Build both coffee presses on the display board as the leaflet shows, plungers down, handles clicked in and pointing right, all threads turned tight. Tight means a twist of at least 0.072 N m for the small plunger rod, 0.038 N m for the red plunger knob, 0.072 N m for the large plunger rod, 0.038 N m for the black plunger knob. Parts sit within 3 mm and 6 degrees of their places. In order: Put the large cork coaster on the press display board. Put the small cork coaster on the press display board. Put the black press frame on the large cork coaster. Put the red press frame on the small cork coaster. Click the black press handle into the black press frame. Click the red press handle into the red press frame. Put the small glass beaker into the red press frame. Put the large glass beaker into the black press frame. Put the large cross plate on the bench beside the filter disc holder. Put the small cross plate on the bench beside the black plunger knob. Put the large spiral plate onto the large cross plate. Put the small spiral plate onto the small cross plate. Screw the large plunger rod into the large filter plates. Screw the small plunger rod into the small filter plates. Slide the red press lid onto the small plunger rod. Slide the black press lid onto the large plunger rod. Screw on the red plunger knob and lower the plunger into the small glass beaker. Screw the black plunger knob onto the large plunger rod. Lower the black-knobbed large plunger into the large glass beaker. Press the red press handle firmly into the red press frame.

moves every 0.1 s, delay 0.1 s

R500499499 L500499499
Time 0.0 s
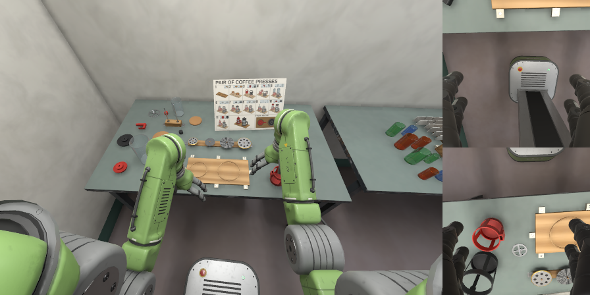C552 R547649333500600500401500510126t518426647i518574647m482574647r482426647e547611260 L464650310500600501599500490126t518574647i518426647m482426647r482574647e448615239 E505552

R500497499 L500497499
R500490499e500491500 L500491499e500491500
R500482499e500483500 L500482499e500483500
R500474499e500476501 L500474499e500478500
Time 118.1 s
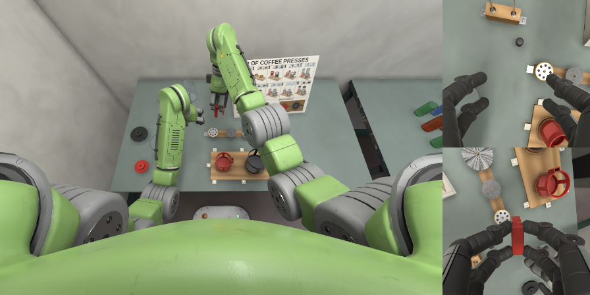C566 R497650357496597477466477409009t519490645i518514645m482514646r482489646e525595299 L461662349501596529599495514073t518544647i518456647m482456646r482544647e451635262 E500566

R510511477501538491500 L457490495487493500500
R510512477501538492500 L457491495490493500500
R510512477502538492500 L452489494492492500500
R510512477502539493500 L444486492493491501500
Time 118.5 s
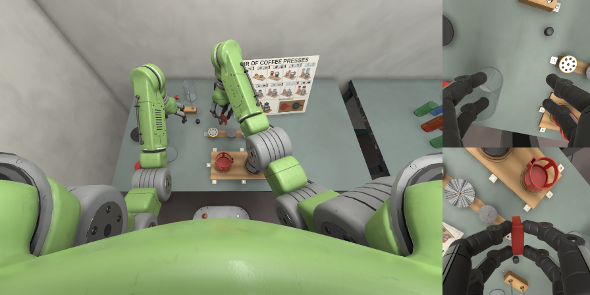C566 R501654349497598482422487439009t519490645i518514645m482514646r482489646e529606289 L443657348501600509597496524073t518544647i518456647m482456646r482544647e446627272 E500566

R510511478502539493500 L438484490494491501500
R510511478501539494500t499536474r501550456 L435483490496490501500
R510511477502538494500 L441485491498491501500
R510512477502538494500 L452488492499492501500
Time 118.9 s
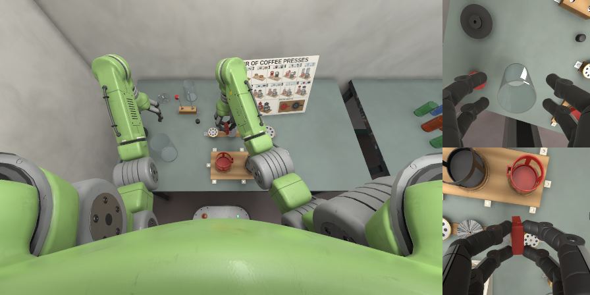C566 R504659340498599487401496490009t518490645i518514645m482514646r482489646e533616278 L418652345501600501593499537073t518544647i518456647m482456646r482544647e438617275 E500566

R510512478502538495500 L469492494499495501500
R511512478502539496500 L487495497
R511512478502539496500
R511511477502539496500 L502498499
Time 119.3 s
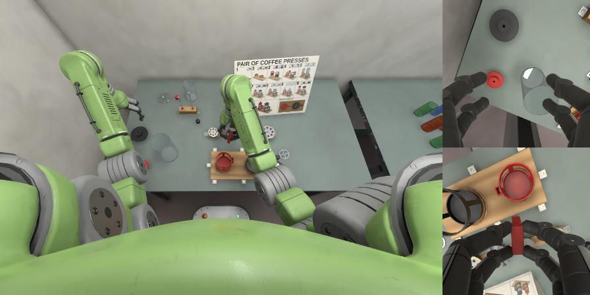C566 R509664331499600491410503543009t518489645i518514645m482514646r482489646e537624268 L404648343501600500590499544073t518544647i518456647m482456646r482544647e433613277 E500566

R511511478503539497500
R510511478503539498500
R510512478502539498500
R510512478502539498500
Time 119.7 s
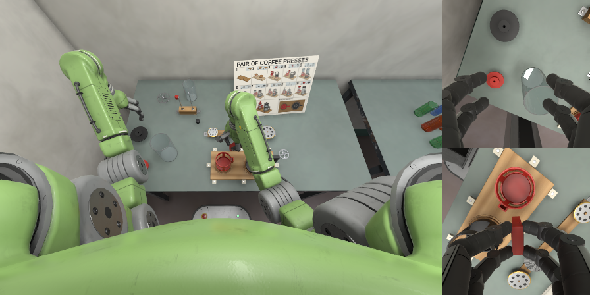C566 R512669323499600496446503584009t518489645i518514645m482514646r482489646e540632258 L403648343500600500590500544073t518544647i518456647m482456646r482544647e432613277 E500566

R509511479502535498500
R507508483502528499500
R505505489502519500500
R503503495501509500500
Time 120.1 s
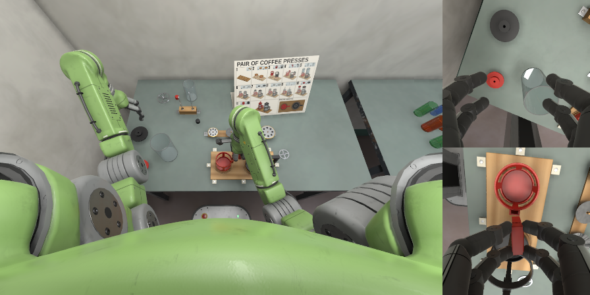C566 R516673315500600499492501600009t518489645i518514645m482514646r482489646e544638249 L404648343500600500590500544073t518544647i518456647m482456646r482544647e433613277 E500566

hold
hold
hold
hold
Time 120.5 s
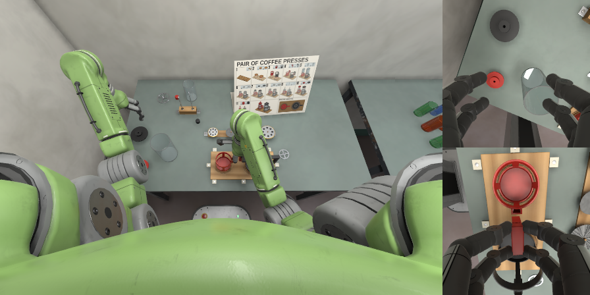C566 R516674314500600500500500600009t518489645i518514645m482514646r482489646e544639247 L404648343500600500590500544073t518544647i518456647m482456646r482544647e433613277 E500566

R499505497503501500500
R497509497506502500500
R497510498506501500500
R498508499503500501500
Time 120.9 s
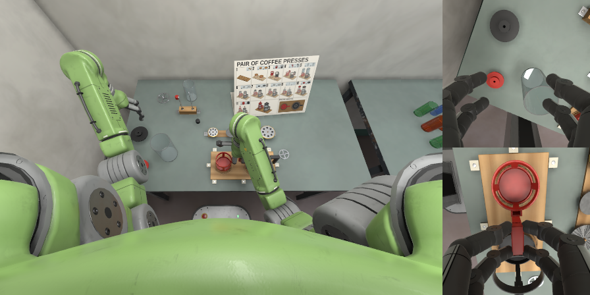C566 R516676313501600504502496600009t518489645i518514645m482514646r482489646e545641245 L404648343500600500590500544073t518544647i518456647m482456646r482544647e433613277 E500566

R500505499501500501500
hold
hold
hold
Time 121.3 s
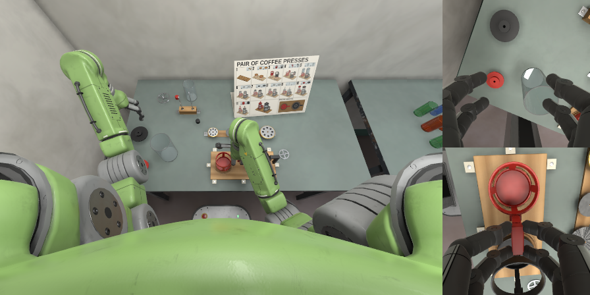C566 R515678313500600506502494600009t518489645i518514645m482514646r482489646e546642244 L404648343500600500590500544073t518544647i518456647m482456646r482544647e433613277 E500566

hold
R502501499
R502502499
R502503499m500448453
R500503499
hold
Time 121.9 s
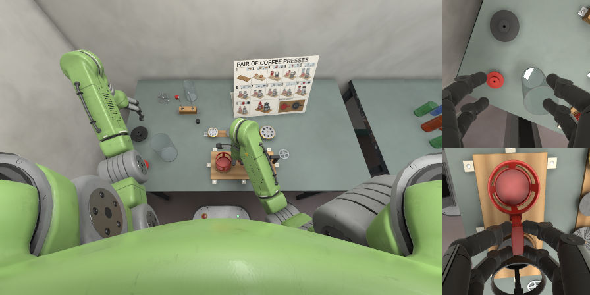C566 R515679313500600506502494600009t518489645i518514645m482514646r482489646e546642243 L404648343500600500590500544073t518544647i518456647m482456646r482544647e433613277 E500566

R500502499
hold
hold
R501500499
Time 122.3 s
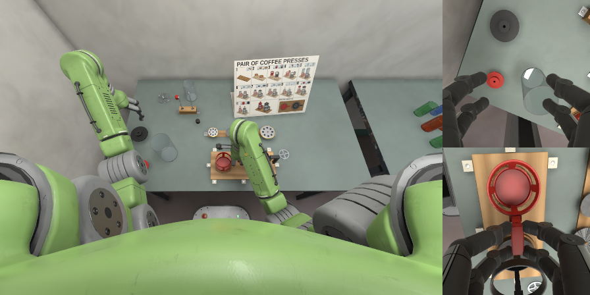C566 R515680313500600506502494600009t518489645i518514645m482514646r482489646e546643243 L404648343500600500590500544073t518544647i518456647m482456646r482544647e433613277 E500566

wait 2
R500504499
R499509499
R499512499
R500512499501499500500
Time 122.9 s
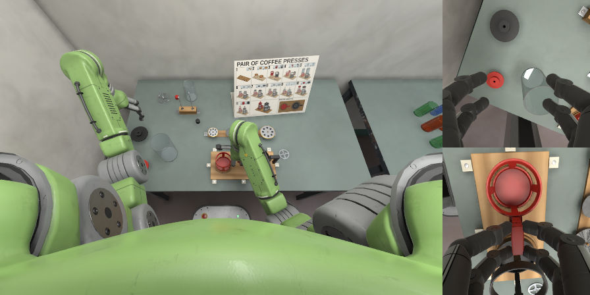C566 R515682313500600506502494600009t518489645i518514645m482514646r482489646e546643243 L404648343500600500590500544073t518544647i518456647m482456646r482544647e433613277 E500566

R501511498
R502510497500500500500
R502509497
R502510497t501536475i500450457r500550457
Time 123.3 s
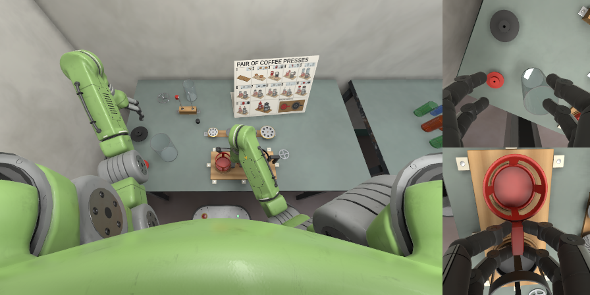C566 R515687313500600507501493600009t518489645i518514645m482514646r482489646e547643241 L404648343500600500590500544073t518544647i518456647m482456646r482544647e433613277 E500566

R502510497
Rt500536473i500450459m500448455r500551454
hold
hold
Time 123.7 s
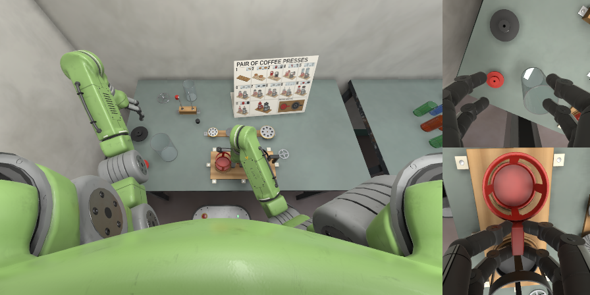C566 R515687314499600508501492600008t518490645i518514645m482514646r482489646e547643242 L403648344500600500590500544073t518544647i518456647m482456646r482544647e432613278 E500566

R499502499
R499496499t500529482i500458472m500456470r500542469
R499495500t500511495i500483493m500483493r500517492
Rt500500499i500500501m500500501r500501500
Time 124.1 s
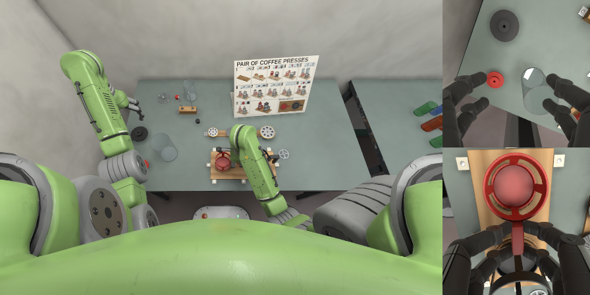C566 R515687313500600507502493600009t518489645i518514645m482514646r482489646e547643242 L404648343500600500590500544073t518544647i518456647m482456646r482544647e433613278 E500566

Rt500499500i500501500m500501500r500499500
Rt500499499i500501499m500501499
Rt500499499i500501499m500501499r500499499 L501499498
Rt500495500i500505500m500505500r500494500
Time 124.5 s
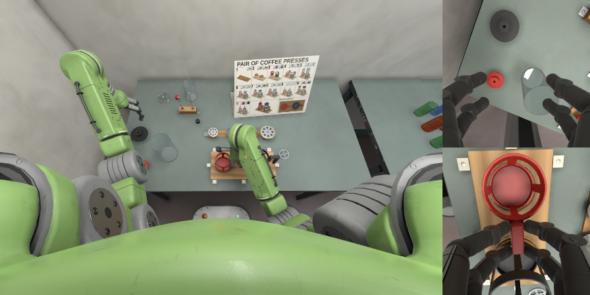C566 R515686313500600507501493600014t518486645i518517646m482517647r482487647e547643242 L404648343500600500590500544073t518544647i518456647m482456646r482544647e433613277 E500566

Rt500491502i500509501m500508500r500488500
Ri500507501m500506500r500490500
Rt500495501i500503501m500503500r500494500
hold
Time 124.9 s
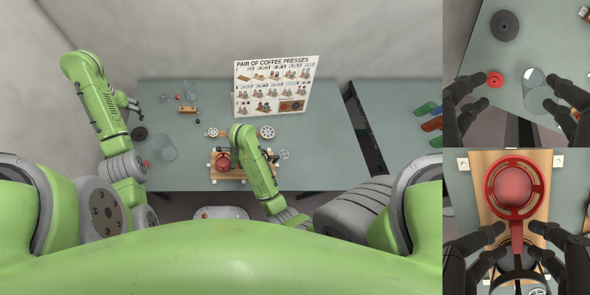C566 R515686313500600507501493600029t518479646i518524646m482523647r482478646e547643242 L404648343500600500590500544073t518544647i518456647m482456646r482544647e433613277 E500566

hold
Rt500499500
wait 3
R501498499
R500493499
R500487499
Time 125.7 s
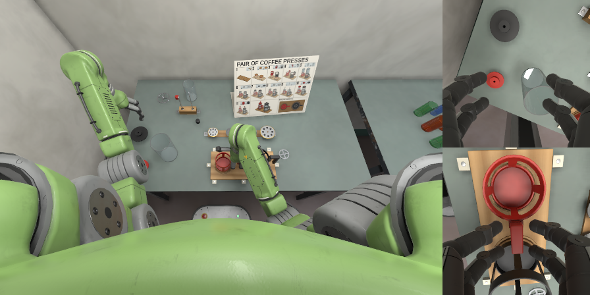C566 R515686313500600507501493600032t518476646i518524647m482524647r482476646e547643242 L404648343500600500590500544073t518544647i518456647m482456646r482544647e433613277 E500566

R501482499496500500500
R501481499493500500500
R500487500
R500495500
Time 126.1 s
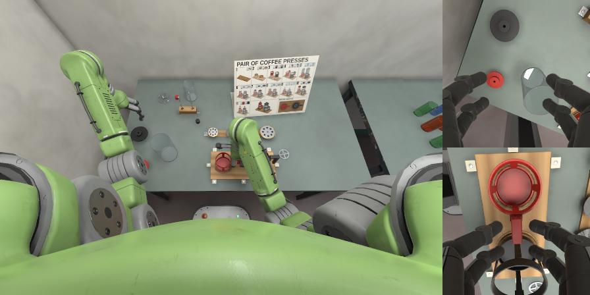C566 R515679313500600502502498600032t518476646i518524647m482524647r482476646e545642246 L404648343500600500590500544073t518544647i518456647m482456646r482544647e433613277 E500566

R501499499499500500500
hold
hold
R501500499
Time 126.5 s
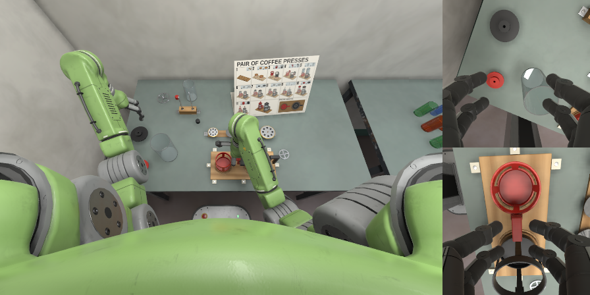C566 R515678313500600500502500600032t518476646i518524647m482524647r482476646e545641247 L404648343500600500590500544073t518544647i518456647m482456646r482544647e433613277 E500566

hold
R501500500
R501501500
hold
hold
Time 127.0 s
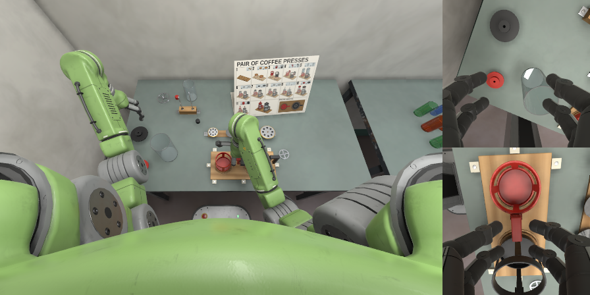C566 R515678313500600500501500600032t518476646i518524647m482524647r482476646e544641247 L404648343500600500590500544073t518544647i518456647m482456646r482544647e433613277 E500566

hold
B502499500
B510497500
B522495500
B534493500
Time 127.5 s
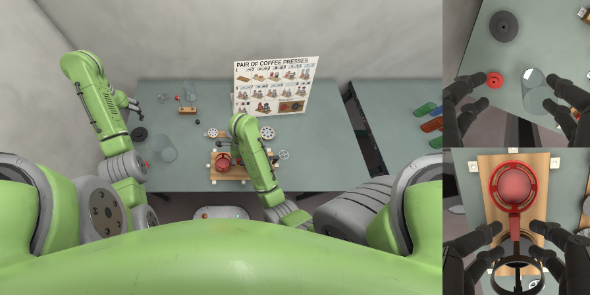C566 R515678315500600500502500600032t518476646i518524647m482524647r482476646e545642248 L404648344500600500590500544073t518544647i518456647m482456646r482544647e433613278 E500566

B542491500
B549489500
B553488499
B553488499
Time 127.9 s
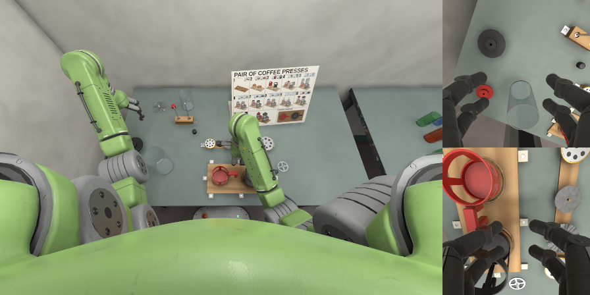C566 R515678314500600500502500600032t518476646i518524647m482524647r482476646e544641245 L404648343500600500590500544073t518544647i518456647m482456646r482544647e432613275 E500566

B550488500
B545490500
B538491500
B528494500
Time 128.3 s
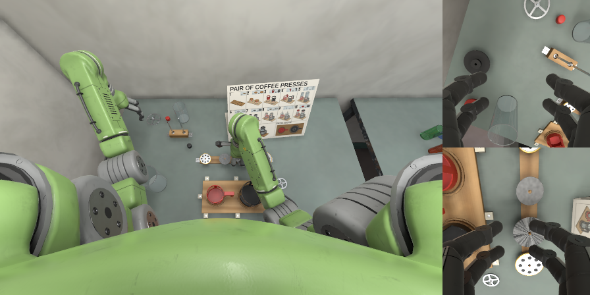C567 R515678313500600500502500600032t518476646i518524647m482524647r482476646e544641244 L403648342500600500590500544073t518544647i518456647m482456646r482544647e432613274 E500566

B517496500
hold
hold
hold
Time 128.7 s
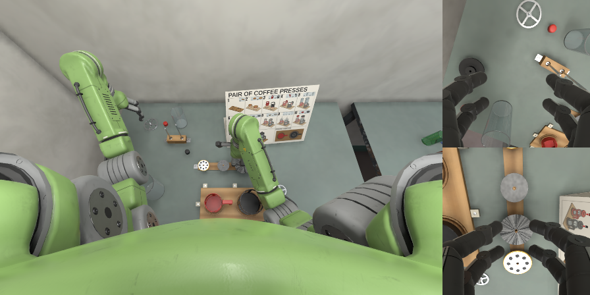C567 R515678312500600500502500600032t518476646i518524647m482524647r482476646e544641245 L403648342500600499590500544073t518544647i518456647m482456646r482544647e432613275 E500566

hold
hold
hold
hold
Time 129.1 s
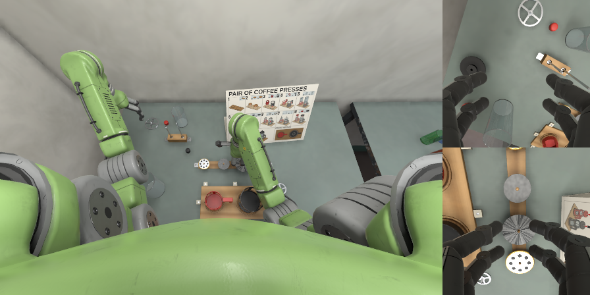C566 R515678314500600500502500600032t518476646i518524647m482524647r482476646e545642248 L404648344500600500590500544073t518544647i518456647m482456646r482544647e433613278 E500566

hold
hold
hold
L512506508
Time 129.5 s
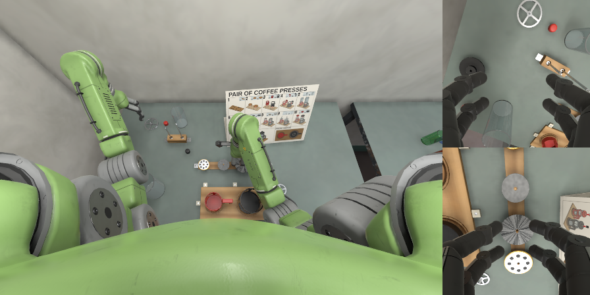C566 R515678313500600500502500600032t518476646i518524647m482524647r482476646e544641247 L404648343500600500590500544073t518544647i518456647m482456646r482544647e433613277 E500566

L524516521500499500500e507506512
L536524533500498500500e511504517
L542528538e512505521
L545530540501498500500
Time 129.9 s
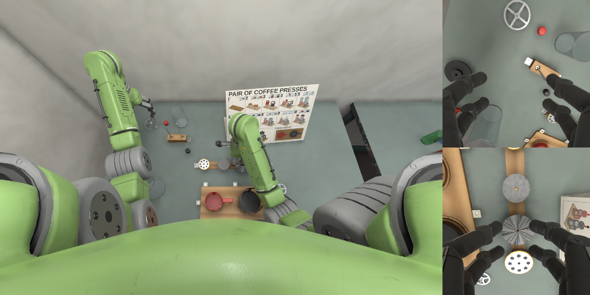C566 R515678314500600500502500600032t518476646i518524647m482524647r482476646e545641247 L414655353500600499589500546073t518544647i518456647m482456646r482544647e435614281 E500566

L545530539501498500500
L545529539502498500500
L544528538502498500500
L538524533502498500500
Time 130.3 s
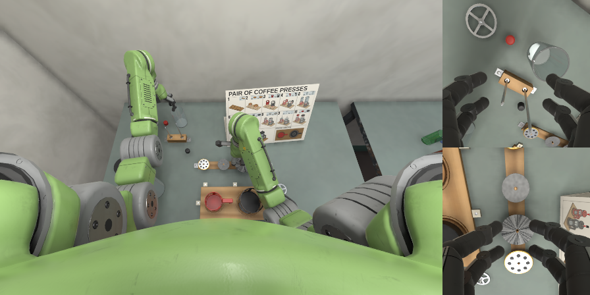C566 R515678313500600500502500600032t518476646i518524647m482524647r482476646e544641247 L432667369500600499588501548073t518544647i518456647m482456646r482544647e441616292 E500566

L529518525
L517510513502499500500
L507503504
hold
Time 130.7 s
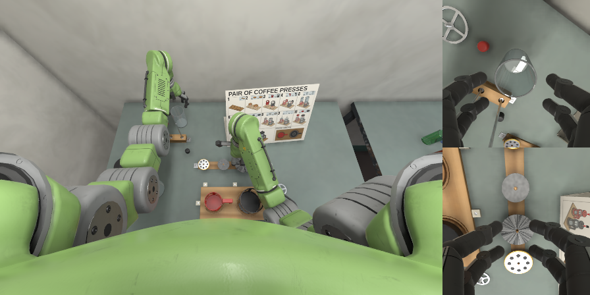C566 R515678313500600500502500600032t518476646i518524647m482524647r482476646e544641246 L442674377500600499587501549073t518544647i518456647m482456646r482544647e445614300 E500566

hold
hold
hold
hold
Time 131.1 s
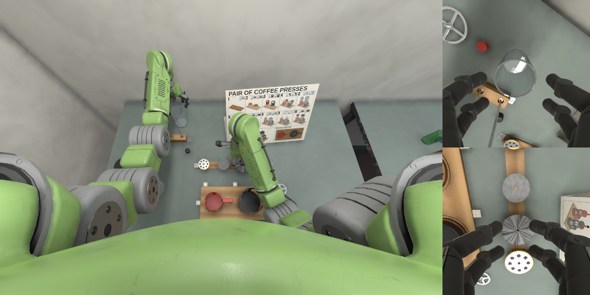C566 R515678313500600500502500600032t518476646i518524647m482524647r482476646e544641247 L442674378500600500587500549073t518544647i518456647m482456646r482544647e446615300 E500566

L500500500
hold
hold
hold
L498510498
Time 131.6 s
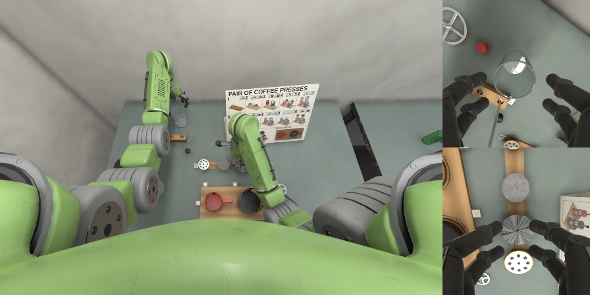C566 R515678313500600500502500600032t518476646i518524647m482524647r482476646e544641247 L442674378500600500587500549073t518544647i518456647m482456646r482544647e445615300 E500566

L497522498499500500500
L498530498
L499529500
L500524499
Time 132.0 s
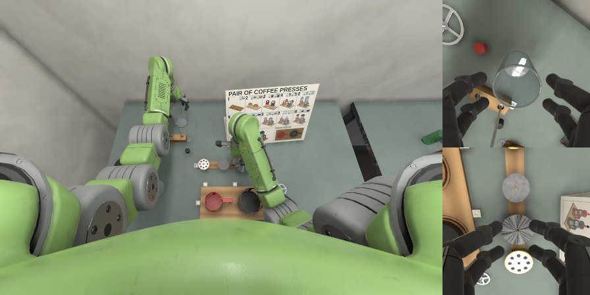C566 R515678313500600500502500600032t518476646i518524647m482524647r482476646e544641247 L441682378500600499587501549073t518544647i518456647m482456646r482544647e445615301 E500566

L500516499
L501506499
hold
L500499498501500500500
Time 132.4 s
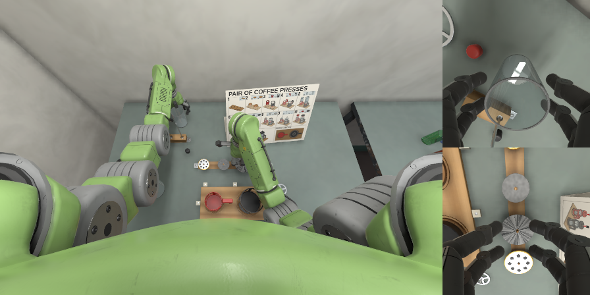C566 R515678313500600500502500600032t518476646i518524647m482524647r482476646e544641247 L441690378500600499587501550073t518544647i518456647m482456646r482544647e445616302 E500566

Lt500498500i500503500m500503500r500497500
L500499499t500492500i500508500m500509500r500492500
Lt500488500i500512500m500512500r500488500
Lt500488500i500512500m500512500r500488500
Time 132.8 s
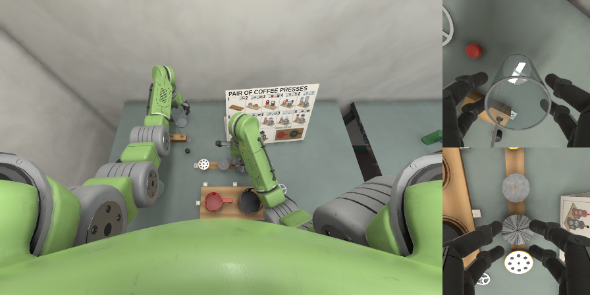C566 R515678313500600500502500600032t518476646i518524647m482524647r482476646e544641247 L441690378500600500587500550067t518542647i518458647m482459646r482541647e445617301 E500566

Lt500499500i500503500m500503500r500497500
Lt500494498i500511498m500512498r500489498
Lt500486496i500521495m500521495r500480495
Lt500483495i500525493m500525493r500476493
Lt500484496
Li500523494r500477494
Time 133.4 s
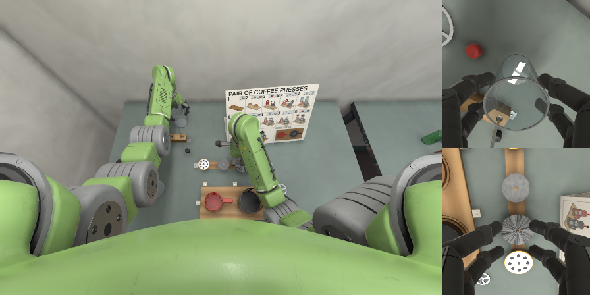C566 R515678313500600500502500600032t518476646i518524647m482524647r482476646e544641247 L441690378500600500587500550053t519535646i518465646m482466646r482534646e445617301 E500566

Lm500523494
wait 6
R500489499 L501491498
R500481499 L501482498
R500484499 L501468499
R501493498 L500456498
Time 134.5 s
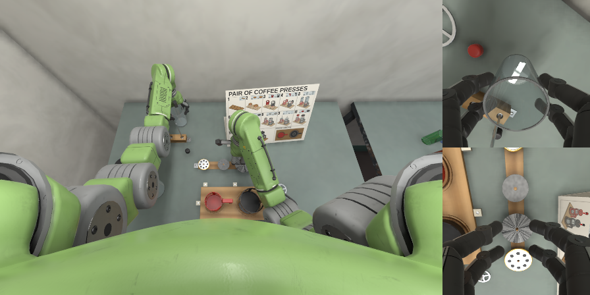C566 R515674313500600500502500600032t518476646i518524647m482524647r482476646e544639247 L441686378500600500587500549053t519535646i518465646m482466646r482534646e445617300 E500566

R501498499 L500443499
L500438499
L501435500
L501435500
